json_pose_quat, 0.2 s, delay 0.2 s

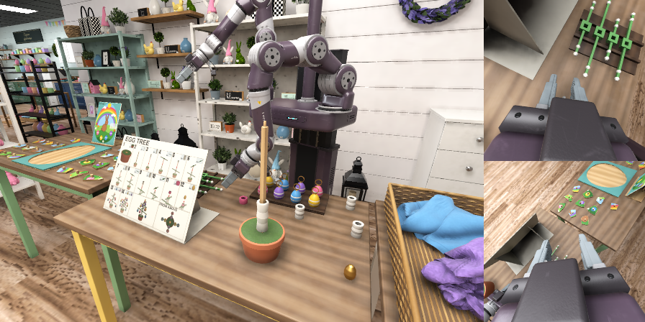R 354 -417 1224, 68 -31 -66, -41 -91 0, 56. L 408 -35 855, 36 -54 -76, -82 -57 1, 30. Base. Camera 934 618 1269, -63 -68 -36, -73 68 -1
{"right": {"position": [0.354, -0.417, 1.224], "rotation": [0.087, 0.892, -0.189, 0.401], "gripper": 0.056}, "left": {"position": [0.408, -0.035, 0.855], "rotation": [0.163, 0.831, -0.436, 0.304], "gripper": 0.030}, "base": [0.000, 0.000, 0.000]}

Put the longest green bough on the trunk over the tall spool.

{"right": {"position": [0.354, -0.418, 1.224], "rotation": [0.087, 0.892, -0.188, 0.401]}, "left": {"position": [0.401, -0.129, 0.835], "rotation": [0.185, 0.794, -0.502, 0.288]}}
